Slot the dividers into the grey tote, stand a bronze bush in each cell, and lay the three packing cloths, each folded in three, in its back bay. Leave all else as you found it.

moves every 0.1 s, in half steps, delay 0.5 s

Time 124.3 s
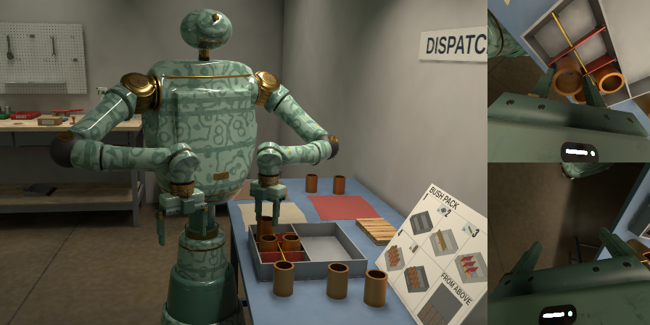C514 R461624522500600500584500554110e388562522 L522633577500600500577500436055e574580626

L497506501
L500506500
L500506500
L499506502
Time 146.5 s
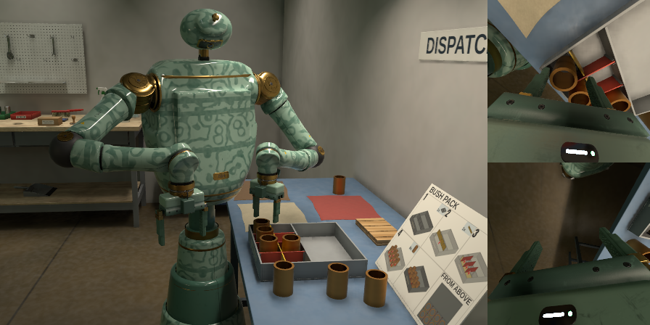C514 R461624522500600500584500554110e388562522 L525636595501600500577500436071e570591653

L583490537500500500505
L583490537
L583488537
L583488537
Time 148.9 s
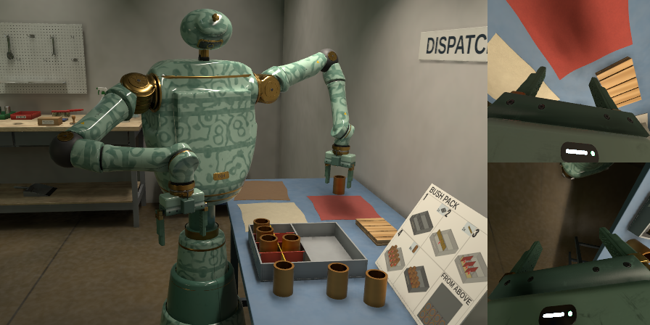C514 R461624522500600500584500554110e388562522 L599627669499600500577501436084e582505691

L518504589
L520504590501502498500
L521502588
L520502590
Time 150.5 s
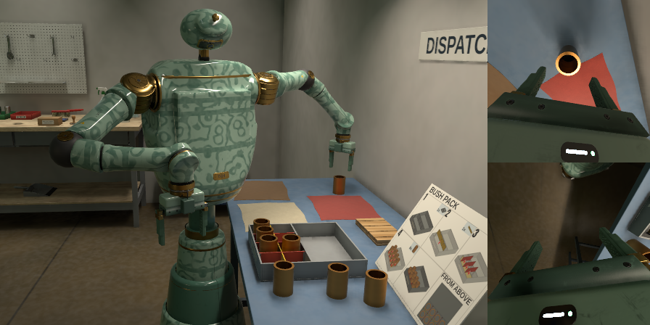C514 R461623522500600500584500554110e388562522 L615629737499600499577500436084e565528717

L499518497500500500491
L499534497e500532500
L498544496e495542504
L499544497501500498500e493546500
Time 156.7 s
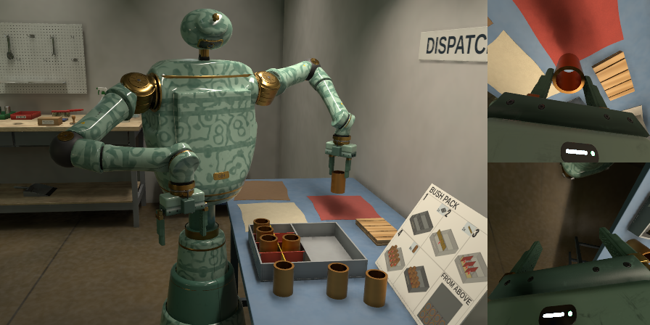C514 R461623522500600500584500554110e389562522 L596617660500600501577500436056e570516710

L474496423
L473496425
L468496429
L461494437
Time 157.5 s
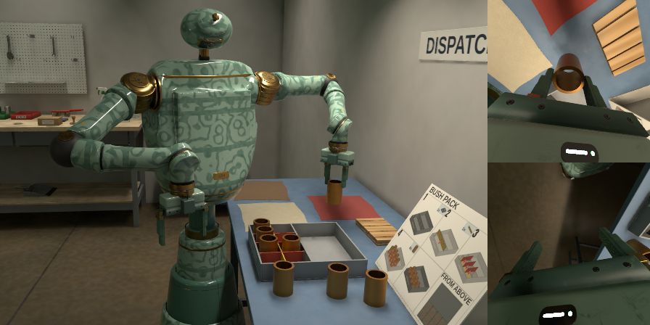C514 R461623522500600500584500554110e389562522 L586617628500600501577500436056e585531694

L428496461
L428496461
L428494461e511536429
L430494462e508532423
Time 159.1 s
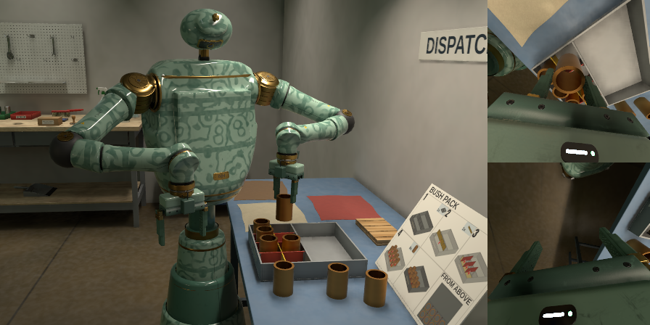C514 R461624522500600500584500554110e389562522 L537622594500600500576500435056e591562642

hold
hold
L499496502
L499500502
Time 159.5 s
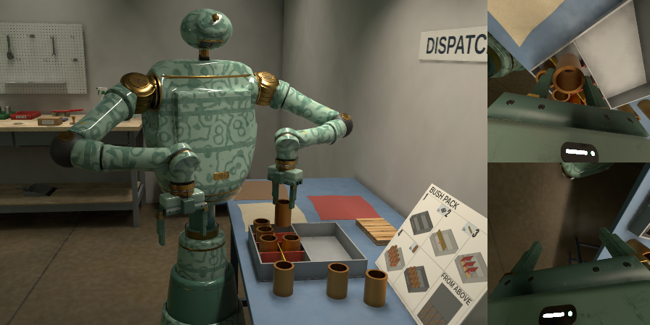C514 R461623522500600500584500554110e388562522 L537625595500600500576500435056e590564643

L499504502
L500506500
L500506500
L499506502
L499506502
L499506502
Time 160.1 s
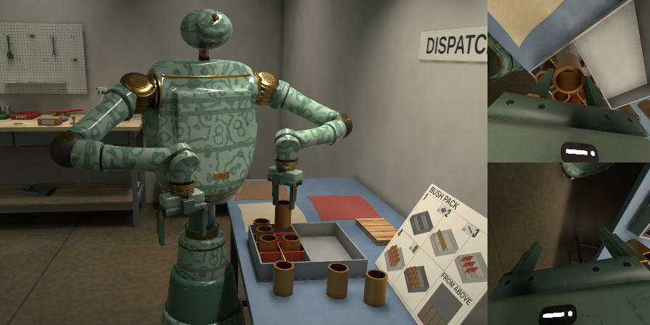C514 R461624522500600500584500554110e388562522 L537626595500600500576500436056e590564643

L500506500
L498506499
L498506499
L499508502
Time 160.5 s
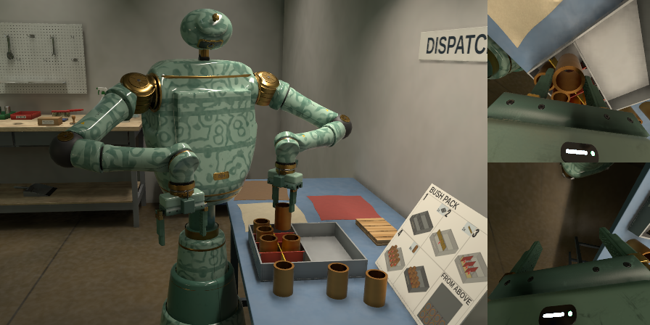C514 R461624522500600500584500554110e388562522 L537628595500600500576500435056e589565644

L499508502
L499506502
L500506500
L500506500
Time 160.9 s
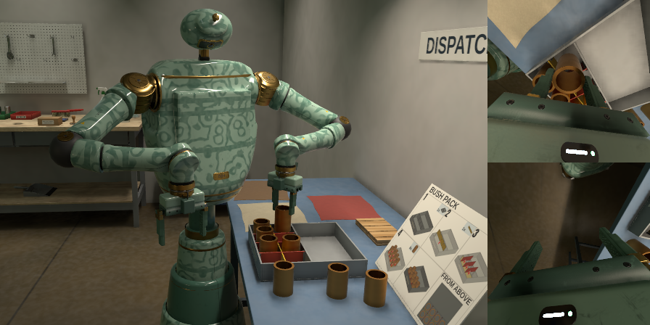C514 R461624522500600500584500554110e388562522 L537631594500600500576500436056e589566644

L499506502
L499506502
L499508502
L500508500
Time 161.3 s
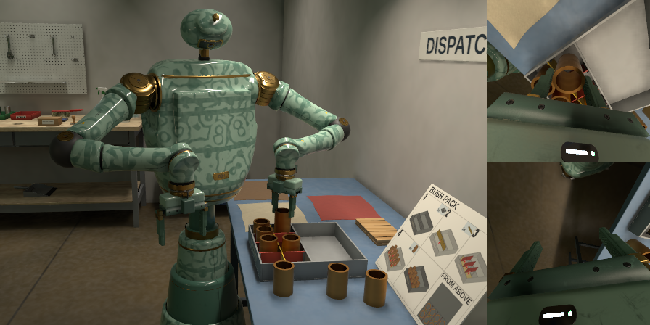C514 R461624522500600500584500554110e388562522 L537633595500600500576500435056e588568644

L500506500
L499506502
L499506502
L499506502
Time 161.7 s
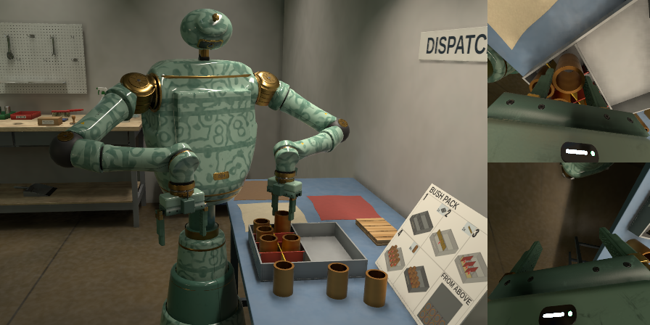C514 R461624522500600500584500554110e388562522 L537635595500600500576500435056e588569644

L500506500
L500508500
L500508500
L499506502
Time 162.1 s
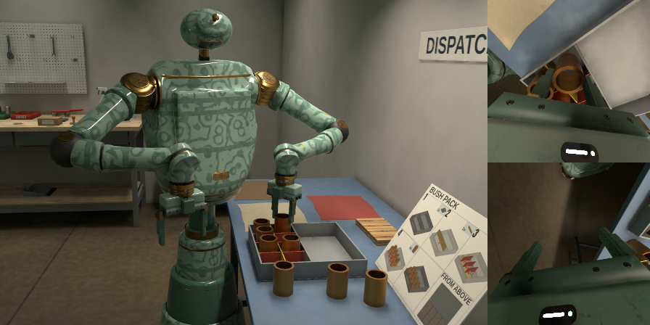C514 R461624522500600500584500554110e388562522 L537638595500600500576500436056e587570645

L499506502
L499506502
L500496500
hold
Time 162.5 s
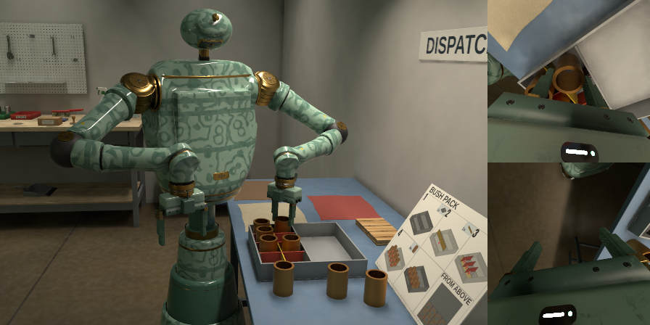C514 R461624522500600500584500554110e388562522 L537641594500600500576500435056e586571645

hold
L499496502
hold
hold
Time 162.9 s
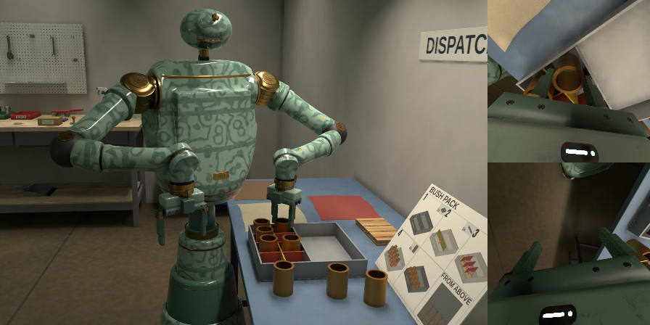C514 R461623522500600500584500554110e388562522 L537642595500600500576500435056e586572645

L500496500500500500512
L499500502
L499500502
hold
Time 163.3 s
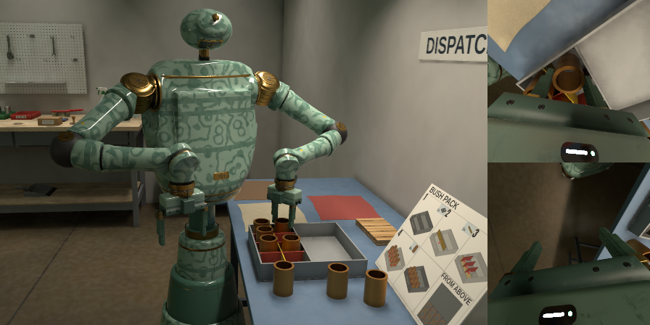C514 R461624522500600500584500554110e388562522 L537642595500600500576500435056e586572645

hold
hold
hold
hold
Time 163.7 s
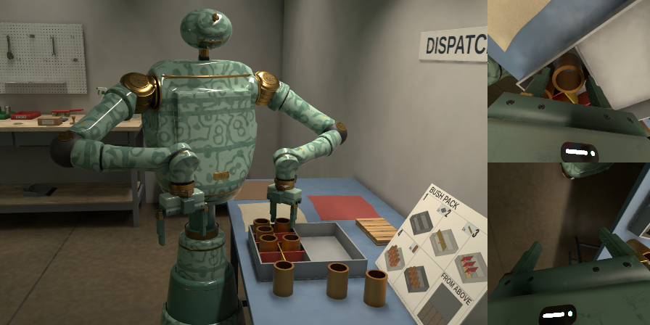C514 R461623522500600500584500554110e388562522 L537642595500600500576500435068e586572645

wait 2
L500494500
L499486497
L498478487
L498474473501498498503
L496474453
L496478437
L495484424
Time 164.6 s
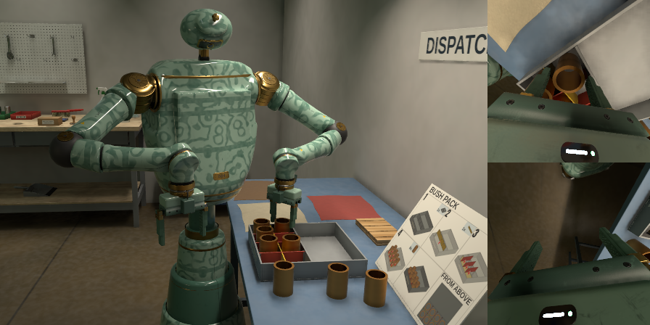C514 R461624522500600500584500554110e388562522 L537641594500600500576500435068e586572645

L494488414500500500504
L491492410
L493492409
L494492410
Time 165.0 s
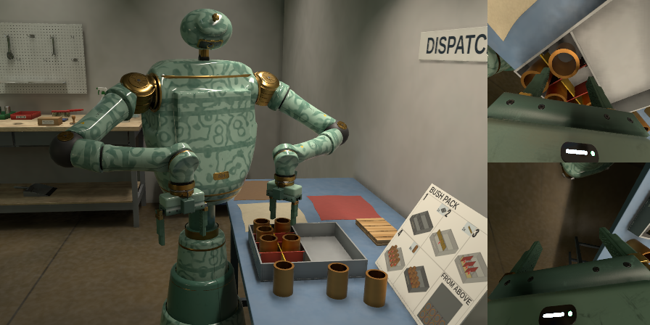C514 R461624522500600500584500554110e388562522 L536636585500600500577500436071e585570636

L494490410497500501504
L493492411
L494492410498500499500
L494492410
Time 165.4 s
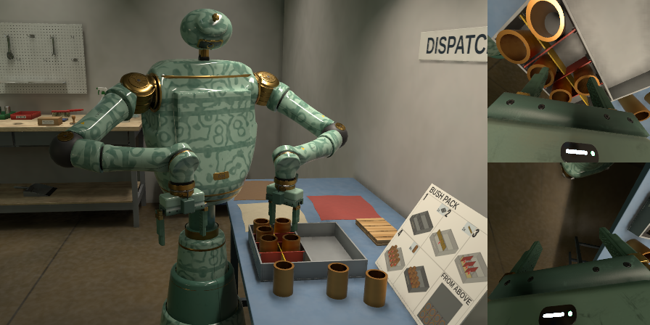C514 R461624522500600500584500554110e389562522 L534634569500600501577500436075e581570625

L493492409498500499504
L493492409
L495492412
L496492422
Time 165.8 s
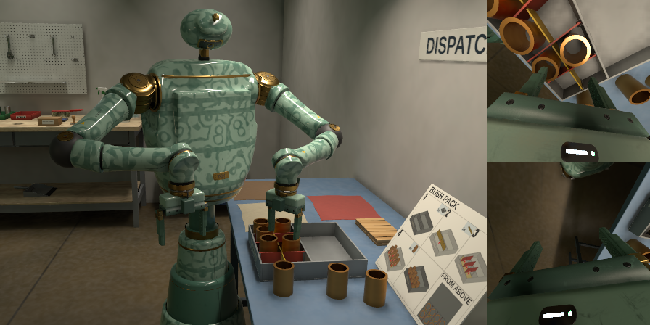C514 R461623522500600500584500554110e389562522 L533632550500600501577501436079e574569611

L496494434
L497494451
L498496468
L500500484
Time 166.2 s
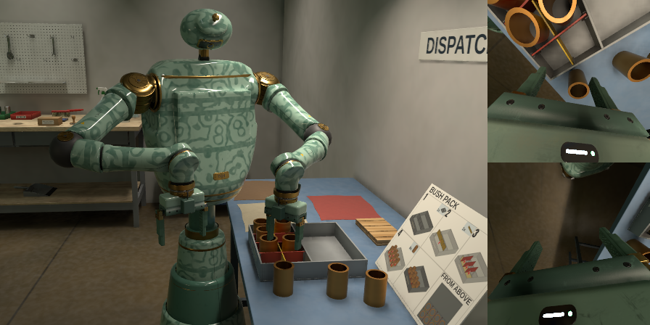C514 R461624522500600500584500554110e389562522 L531631531500600501577501436083e562567597

hold
hold
hold
L501508503
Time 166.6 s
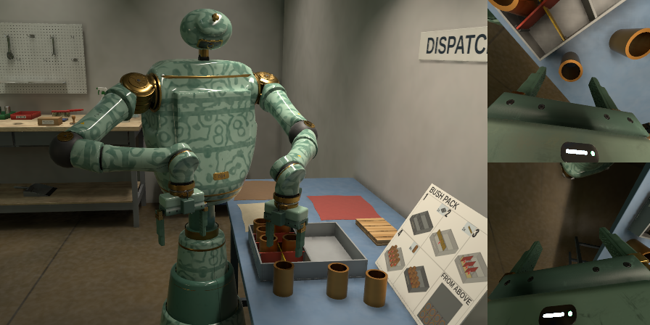C514 R461624521500600500584500554110e389562522 L530630518500600501577501436083e547563587

L501520503500500500492
L499534502
L499542502500500500491
L499544502
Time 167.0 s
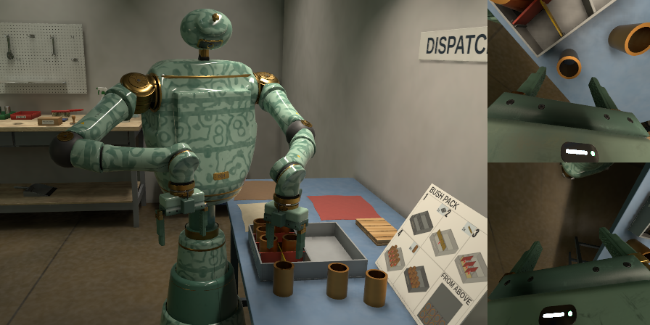C514 R461624522500600500584500554110e388562522 L530630517500600500577500436083e546562586

L500540500
L500530500
L500518500
L499508502
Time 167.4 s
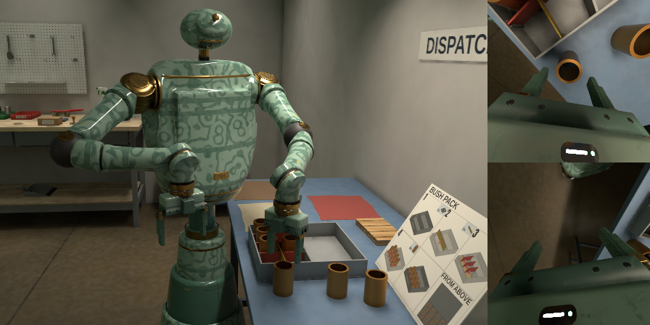C514 R461624522500600500584500554110e388562522 L530635517500600501577500436072e544564586

hold
hold
L500500500
hold
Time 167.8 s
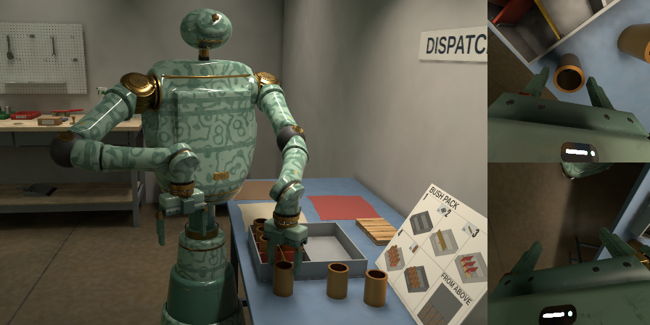C514 R461624522500600500584500554110e388562522 L530643517500600501577501436072e539566586

hold
L502498501500500500460
L502498501500500500460
L499500502500500500460
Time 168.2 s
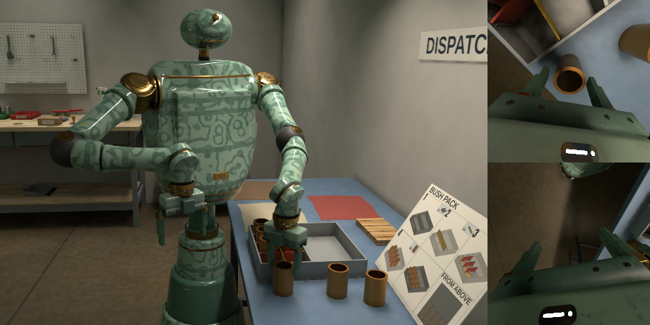C514 R461624522500600500584500554110e388562522 L530643517500600500577500436072e538567586

L499498502500500500490
L499498502500500500490
L500498500500500500490
hold
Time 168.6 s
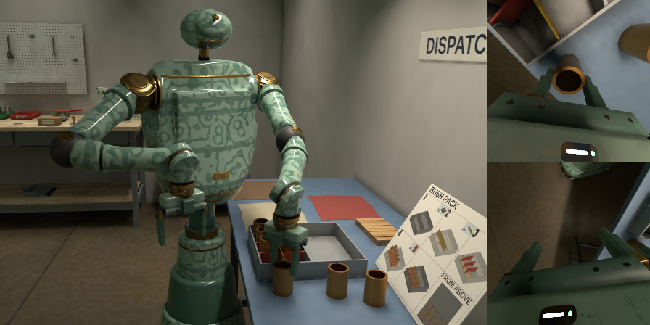C514 R461624522500600500584500554110e388562522 L530643517500600501577500436055e538567586

hold
hold
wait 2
L500492500
L500482500
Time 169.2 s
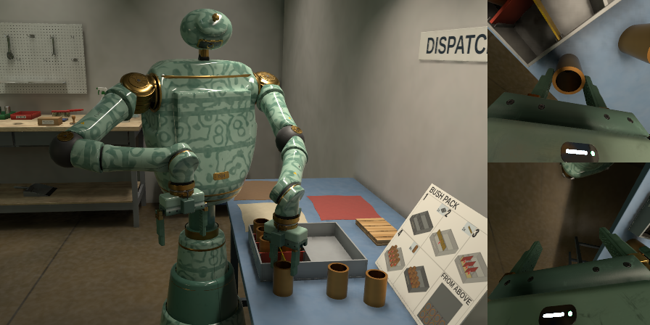C514 R461623522500600500584500554110e388562522 L530643517500600501577500436055e538567586

L500466500
L499452502
L499440502
L500430500
L500426500
L499430502
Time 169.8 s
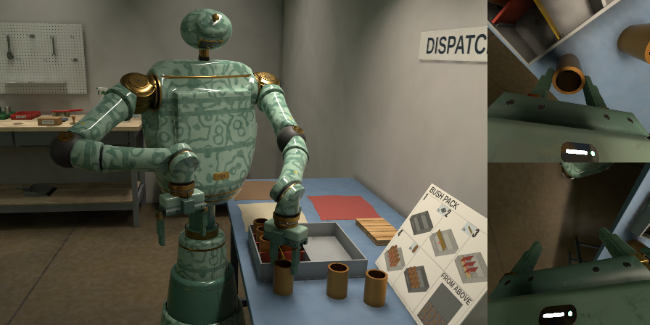C514 R461624521500600500584500554110e388562522 L531642517500600501577501436055e539567586

L501440514
L502450527e544484515
L506464544e556490527
L508476556500500500500e560498537
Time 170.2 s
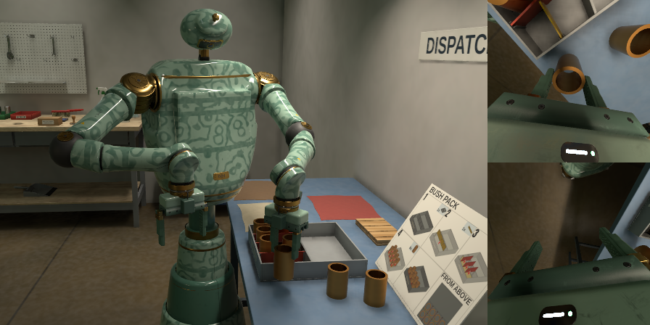C514 R461624521500600500584500554110e388562522 L530630517500600501577500436055e545564587

L509486569e562504545
L510492576e560506551
L509496581e556504553
L509496581e552502553
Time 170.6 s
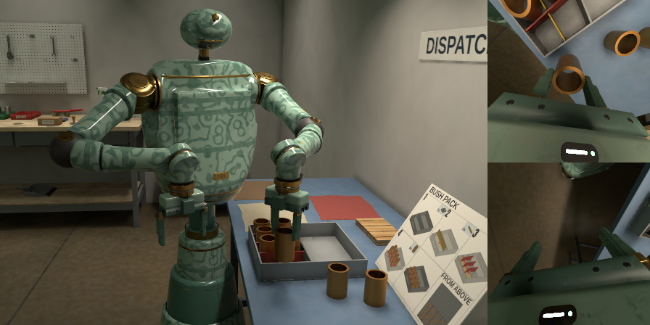C514 R461624521500600500584500554110e388562522 L531619521500600500577500436055e553560588

L510496579e548502553
L510496579e545500553
L509496578e542498554
L508496580e538498556
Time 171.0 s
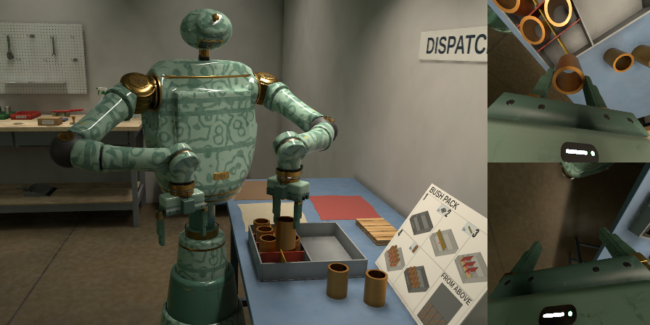C514 R461624521500600500584500554110e388562522 L533617538501600500577499436055e569561600

L509496581e536496557
L510496579e535496561
L508500571500500500500e528500557
L506506562e521500550
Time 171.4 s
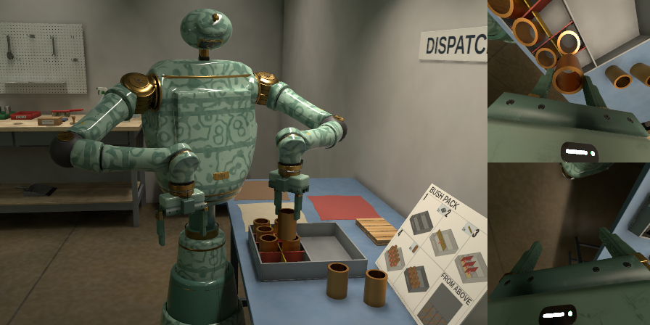C514 R461624521500600500584500554110e388562522 L535617552501600500577499436055e576562609

L505514550e513506541
L503520533e507510530
L501524517e500514519
L500524507e496514510
